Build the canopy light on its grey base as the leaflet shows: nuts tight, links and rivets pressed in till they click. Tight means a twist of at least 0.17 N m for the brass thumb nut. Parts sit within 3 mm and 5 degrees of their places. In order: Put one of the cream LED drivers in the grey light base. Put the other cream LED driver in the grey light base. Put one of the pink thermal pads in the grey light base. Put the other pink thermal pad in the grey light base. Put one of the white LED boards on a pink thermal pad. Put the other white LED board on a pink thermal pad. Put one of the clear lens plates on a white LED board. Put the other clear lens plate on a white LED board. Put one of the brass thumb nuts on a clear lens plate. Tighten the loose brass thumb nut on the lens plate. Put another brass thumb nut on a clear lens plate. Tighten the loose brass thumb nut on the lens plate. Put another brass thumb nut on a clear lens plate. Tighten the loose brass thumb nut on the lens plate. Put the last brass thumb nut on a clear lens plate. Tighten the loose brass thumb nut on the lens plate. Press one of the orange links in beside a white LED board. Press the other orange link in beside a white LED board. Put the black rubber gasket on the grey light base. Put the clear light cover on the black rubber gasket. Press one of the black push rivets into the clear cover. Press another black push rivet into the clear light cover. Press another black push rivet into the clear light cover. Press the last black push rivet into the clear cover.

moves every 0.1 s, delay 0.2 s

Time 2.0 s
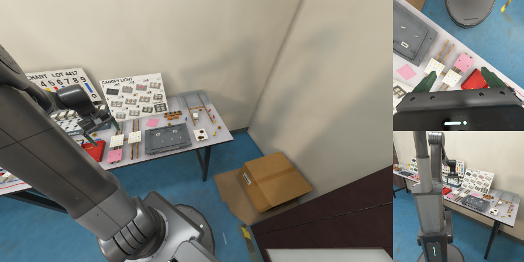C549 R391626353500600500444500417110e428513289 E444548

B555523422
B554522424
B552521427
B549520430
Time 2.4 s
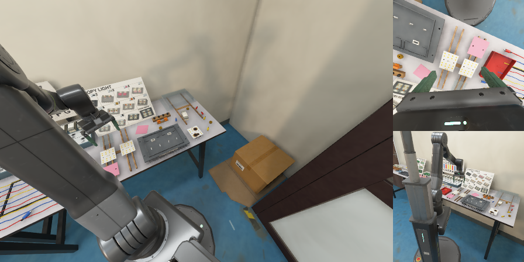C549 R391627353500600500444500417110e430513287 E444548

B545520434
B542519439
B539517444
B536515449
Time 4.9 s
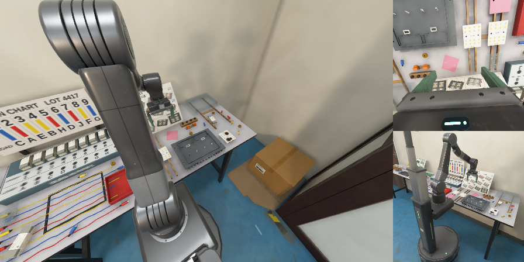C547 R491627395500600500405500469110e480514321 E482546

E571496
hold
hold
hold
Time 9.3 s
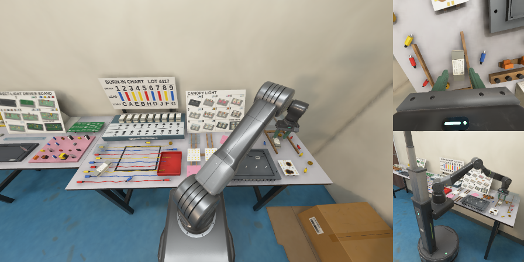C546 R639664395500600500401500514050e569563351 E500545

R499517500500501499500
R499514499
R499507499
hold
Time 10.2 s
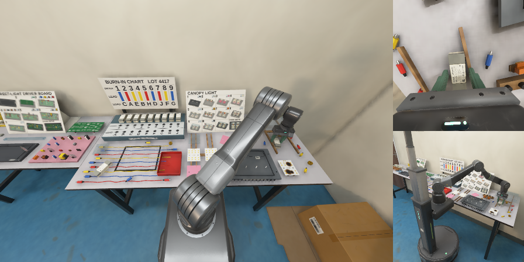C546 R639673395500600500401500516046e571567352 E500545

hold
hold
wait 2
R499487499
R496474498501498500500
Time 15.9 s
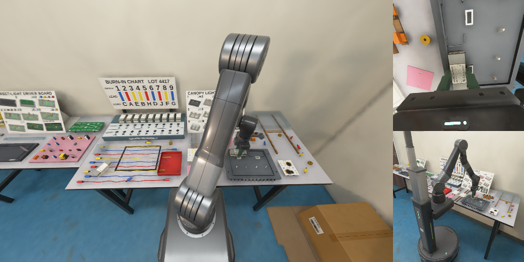C546 R565665367500600500500500400045e531526338 E500545

hold
hold
hold
R499487499
R496474500
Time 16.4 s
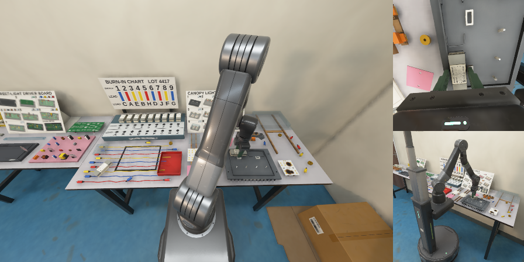C546 R565665367500600500500500400045e531526338 E500545

R482466505501497500500
R466466512500494500500
R454475516500493500500
R450486517500493500500
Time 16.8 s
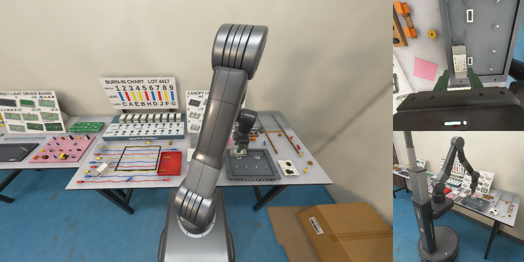C546 R558652370500600501504501400045e521518329 E500545

R459494513500494500500
R471498510500495501503
R478499507500496501500
R479500507500497500500
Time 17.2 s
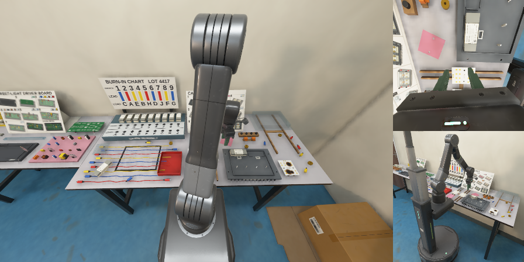C546 R540648376500600500514500401045e512516327 E500545

R468500509500495500500
R455500512500493501500
R445499512500491501500
R440499511500490500500
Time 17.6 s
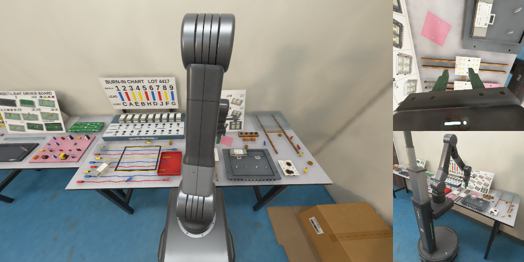C546 R523648381500600500523500403048e505516328 E500545

R438500508501490500500
R438500504501490501500
R438499500500490501500
R438499498500490501500
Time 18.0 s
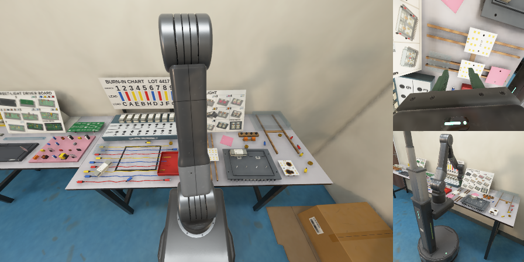C546 R499648384501600501536500407048e493516328 E500545

R438500495500490501500
R439500492500490501500
R440500489500490501500
R440499486500490501500
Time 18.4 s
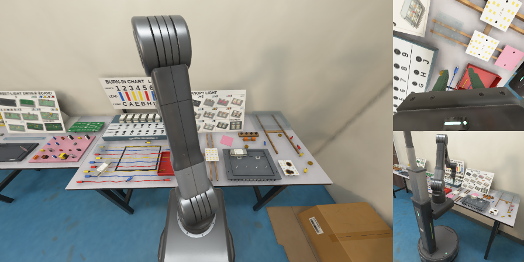C546 R472648383501600501550500414048e481517325 E500545

R440499483500490501500
R441500481500490501500
R442500479500491501500
R443500477499491501500
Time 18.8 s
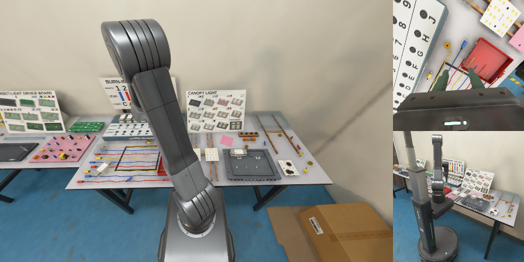C546 R445648376500600501563500422048e470518321 E500545

R443500475499490500500
R443499475500490500500
R444499475500491501500
R444499475500491501500
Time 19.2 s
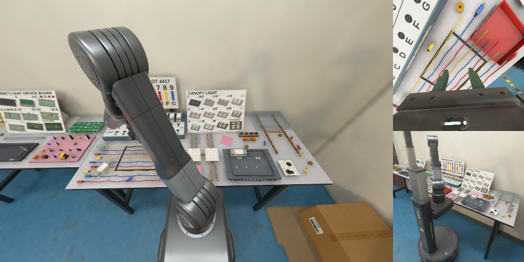C546 R419648365501600501574500432048e458521316 E500545

R445500475500491501500
R445501476499491501500
R446504477499491501500
R448507477500491501500
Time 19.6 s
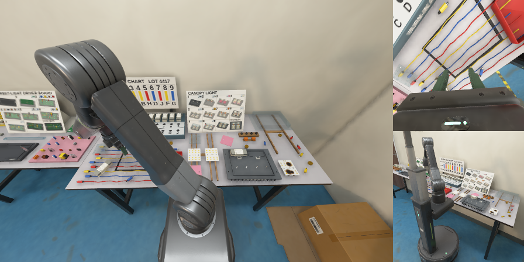C546 R394648354501600501582500443048e446526312 E500545

R453514478500492500500
R460520482500493500500
R474523489500496501500
R488521495500498501500
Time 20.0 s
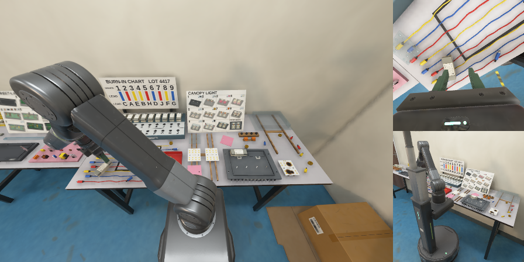C546 R373655345501600501589499454048e433536308 E500545

R497512499
R501504500
hold
R501499500
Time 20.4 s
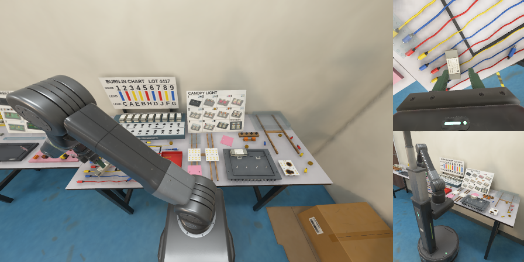C546 R370661344501600501590500456048e428540308 E500545

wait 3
R502499501
hold
R501499500
hold
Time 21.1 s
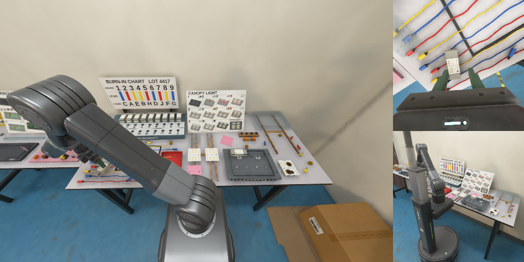C546 R370661344500600501590500456048e429539308 E500545

hold
R497508502500499500500
R493518504500497500500
R492522504
R495521503500498501500
R498518502
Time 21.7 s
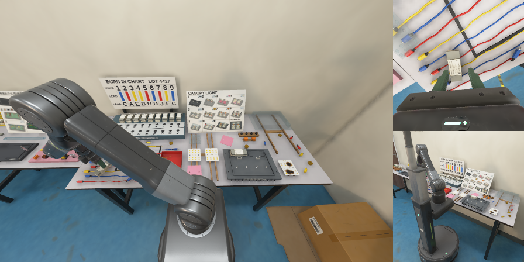C546 R368666345501600501591500458048e424544310 E500545

R500514500
R501508500
hold
hold
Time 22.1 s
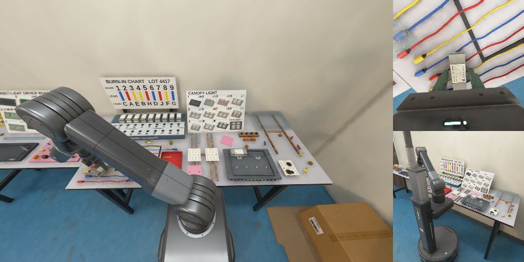C546 R366673346500600501591500459048e421548311 E500545

R501499499500500500477
hold
hold
hold
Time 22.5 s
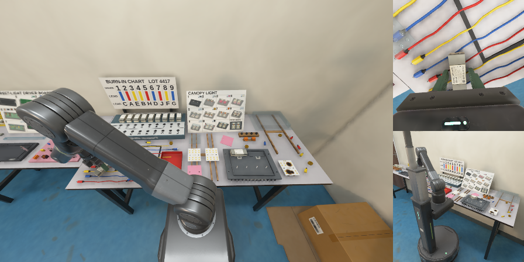C546 R366674346500600501591500459045e421548311 E500545

hold
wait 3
R501487500
R503473501
R509458503500501500500
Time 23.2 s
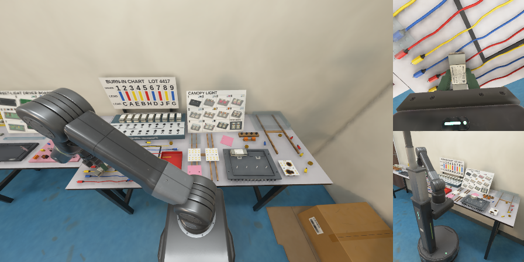C546 R367673346500600501591500459034e422547311 E500545

R517450506500503500500
R530452511500505500500
R542461516500506500500
R550474521500507501500
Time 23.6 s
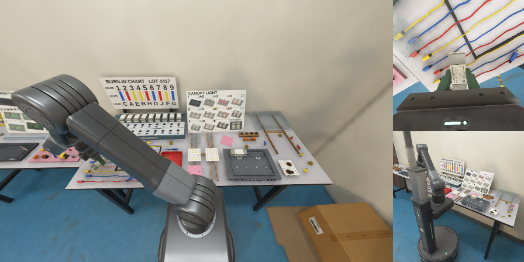C546 R372654348499600501590501456034e435534310 E500545

R555485522500508501500
R557493523500508500500
R558497523500508500500
R558499523500508500500
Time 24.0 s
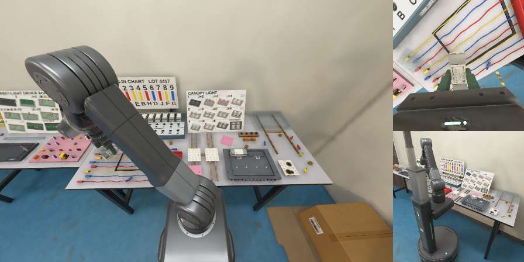C546 R394644357498600501584502446034e451524312 E500545

R558499523501509501500
R558499523501509501500
R558499523501508500500
R558500523501508500500
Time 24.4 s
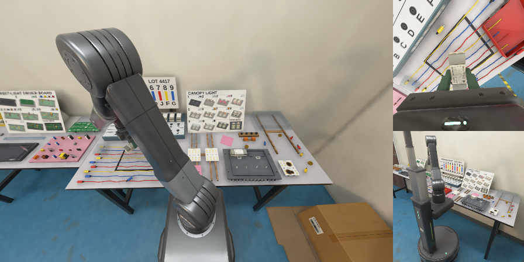C546 R420644367496600501576504436034e464519316 E500545

R558500522501508500500
R559499521501509500500
R560499518501509500500
R561499516501509500500
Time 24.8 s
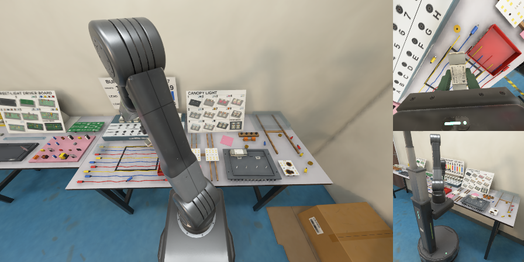C546 R449644378495600503566505425034e475516320 E500545

R562500514501509500500
R562500511501509500500
R562500509501509500500
R562499507501508500500
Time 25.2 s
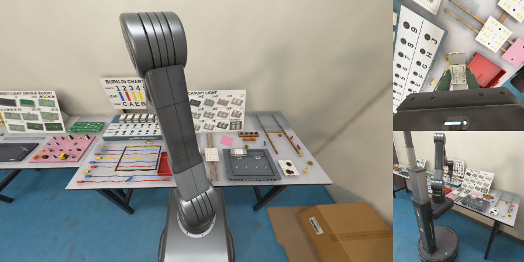C546 R472644384495600504556506418034e486515322 E500545

R562499504501508500500
R562500501501509500500
R563500499501509500500
R563500496501509500500
